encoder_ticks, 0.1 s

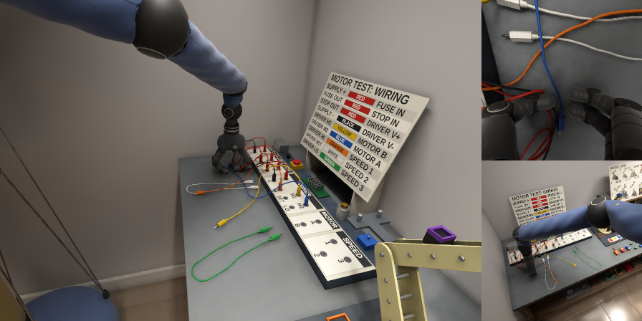R joints 71 9 -105 57 -65 -5 -26, 852 9 5, -3 2 -100, -97 25 3, 20, tips 0 -22 159, 15 21 160, -15 21 160. Torso joints 933. Base. Camera 543 -840 538, 34 81 -47, 92 -39 0
2857,2146,856,2696,1306,1995,1752,20,0,-22,159,15,21,160,-15,21,160,933,0,0,2048

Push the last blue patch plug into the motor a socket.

2855,2127,856,2672,1305,1999,1749,20,0,-22,159,15,20,160,-15,20,160,933,0,0,2048
